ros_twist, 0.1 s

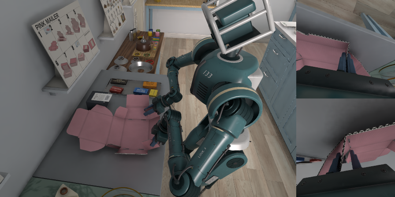R 378 -132 54, 79 -2 -62, 2 100 0, 28. L 335 109 59, 41 -1 -91, 1 100 0, 2. Base. Camera 338 769 869, 2 -78 -62, -100 -3 0

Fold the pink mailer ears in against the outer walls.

right_twist: {linear: {x: 0.079, y: 0.000, z: 0.030}, angular: {x: 0.00, y: -0.26, z: -0.02}}
right_gripper: {position: 0.028}
left_twist: {linear: {x: 0.047, y: -0.001, z: 0.005}, angular: {x: 0.04, y: 0.96, z: 0.06}}
left_gripper: {position: 0.000}
cmd_vel: {linear: {x: 0.000, y: 0.000}, angular: {z: 0.00}}
